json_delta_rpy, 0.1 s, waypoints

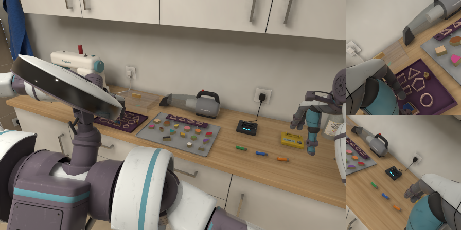R 384 -633 234, 0 0 -100, 100 0 0, 119, tips 21 -14 152, 30 130 154, 6 130 155. L 678 132 49, 3 0 -100, -97 24 -3, 13, tips 23 -36 153, 23 -82 155, 9 -56 78. Base. Camera -274 -297 623, 87 13 -48, 16 -99 3

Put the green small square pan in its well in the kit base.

{"right": {"position": {"x": 0.2, "y": -0.3, "z": -0.1}}, "left": {"position": {"x": -8.8, "y": -84.0, "z": 12.5}, "rotation": {"roll": 0.1, "pitch": 0.4, "yaw": -7.1}, "grip": 0.13, "thumb": {"thumb_x": -1.3, "thumb_y": 3.8, "thumb_z": 0.0}, "index": {"index_x": -1.0, "index_y": -1.2, "index_z": 0.0}, "middle": {"middle_x": 0.0, "middle_y": 1.1, "middle_z": 12.6}}, "base": {"forward": 0.1, "left": 0.2, "turn_left": 0.0}}
